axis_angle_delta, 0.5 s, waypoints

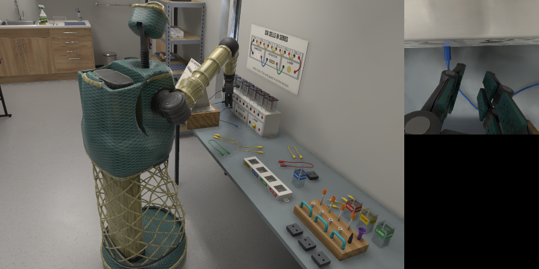R 860 131 100, 7 -3 -100, -62 -78 -2, 32. Base. Camera -785 -1295 957, 62 64 -46, 73 -68 5

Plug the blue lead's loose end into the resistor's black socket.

position: -5.8 -10.0 0.1; rotation: 0.00 0.03 -1.00 35.2
base: 0.0 0.0 0.0
